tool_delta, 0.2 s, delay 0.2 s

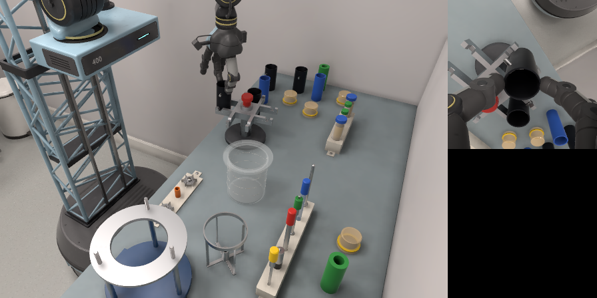R 0 544 963, -3 100 0, -41 -1 91, 41, tips 0 -34 176, 30 98 175, 0 30 178, -30 94 176. Base. Camera 746, 0 65 76, 100 0 0

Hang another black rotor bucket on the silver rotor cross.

R499500546500500500485t500510498i500500500m500486496r500500500 B500500500
